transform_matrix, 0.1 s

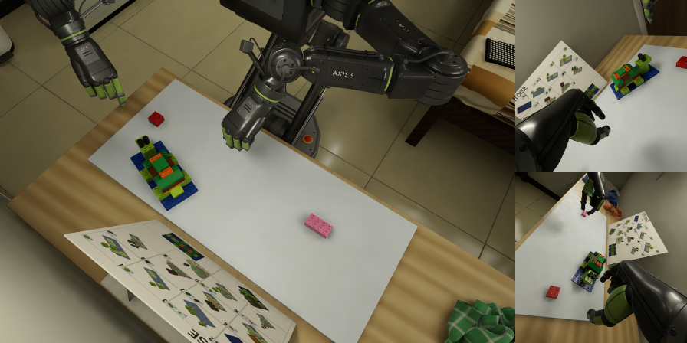R 533 -114 184, 1 0 -100, 29 96 1, 40, tips 15 9 124, 15 84 125, 6 44 74, -10 41 64, -21 40 59. L 452 203 169, 0 1 -100, -96 28 0, 5, tips 15 -32 125, 15 -61 126, 6 -44 74, -10 -40 66, -22 -39 59. Base. Camera 808 480 877, -39 -25 -89, -58 81 3
right matrix: -0.958 0.286 0.010 0.533 0.286 0.958 0.005 -0.114 -0.009 0.007 -1.000 0.184; gripper: 0.040; thumb: 0.015 0.009 0.124; index: 0.015 0.084 0.125; middle: 0.006 0.044 0.074; ring: -0.010 0.041 0.064; little: -0.021 0.040 0.059
left matrix: -0.277 -0.961 0.001 0.452 -0.961 0.277 0.006 0.203 -0.006 0.000 -1.000 0.169; gripper: 0.005; thumb: 0.015 -0.032 0.125; index: 0.015 -0.061 0.126; middle: 0.006 -0.044 0.074; ring: -0.010 -0.040 0.066; little: -0.022 -0.039 0.059
base: 0.000 0.000 0.000

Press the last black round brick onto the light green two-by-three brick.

right matrix: -0.958 0.286 0.007 0.523 0.286 0.958 0.004 -0.140 -0.006 0.006 -1.000 0.199; index: 0.015 0.085 0.125; ring: -0.010 0.040 0.065; little: -0.021 0.039 0.060
left matrix: -0.277 -0.961 0.002 0.452 -0.961 0.277 0.007 0.203 -0.007 0.000 -1.000 0.169; index: 0.016 -0.061 0.125; little: -0.021 -0.039 0.060
